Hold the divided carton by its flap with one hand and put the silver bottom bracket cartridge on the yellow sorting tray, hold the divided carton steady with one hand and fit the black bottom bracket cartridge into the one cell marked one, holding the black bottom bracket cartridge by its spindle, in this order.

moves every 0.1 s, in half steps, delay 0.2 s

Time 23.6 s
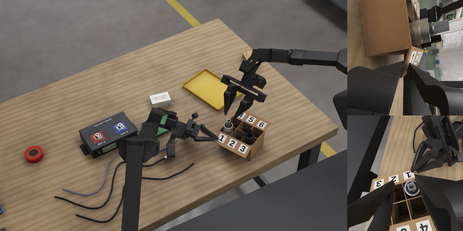C547 R529808534462579452420499560030 L520828526591531472509420441007

R498538501500482500500
R498526499499494502500
R496508501
hold
hold
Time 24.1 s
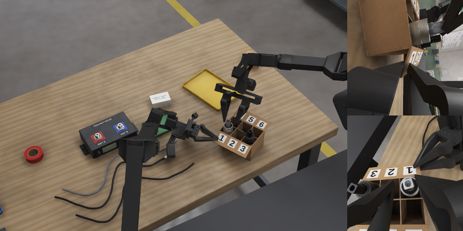C547 R528816534473580447411500545030 L520828526591531472509420441006

hold
R498492499499500502470
hold
hold
hold
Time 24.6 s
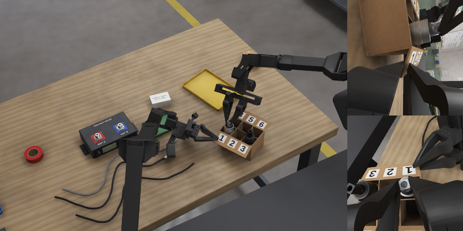C547 R528816534473580447411500545013 L520828526591531472509420441006

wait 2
R496466501500500506500
R495442503502500509500
R493418504503500511500
R490392505504502514500
R491368502506502516500
R495350503
